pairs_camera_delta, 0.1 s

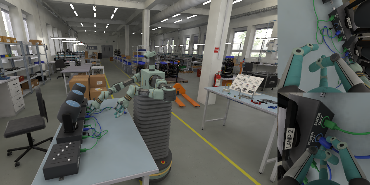R -492 201 1413, -66 74 13, 74 61 29, 27, tips 0 29 102, 17 7 152, -16 7 152. L -188 168 1114, -63 78 4, -72 -57 -39, 36, tips 0 -28 102, 22 -12 147, -21 -13 147. Base. Camera 1505, 1 -96 -29

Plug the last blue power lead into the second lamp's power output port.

R: position x=-7 y=+0 z=+0 rotation rx=+0.0 ry=+0.4 rz=+0.3 grip=-15 thumb thumb_x=+0 thumb_y=+0 thumb_z=-1 index index_x=-19 index_y=-5 index_z=-8 middle middle_x=+17 middle_y=-4 middle_z=-7 | L: position x=-1 y=+1 z=+0 rotation rx=+0.0 ry=+0.0 rz=-0.1 grip=+1 thumb thumb_x=+0 thumb_y=-1 thumb_z=+0 index index_x=+0 index_y=+0 index_z=+0 middle middle_x=+0 middle_y=-1 middle_z=+0 | base forward=+0 left=+0 turn_left=+0.0
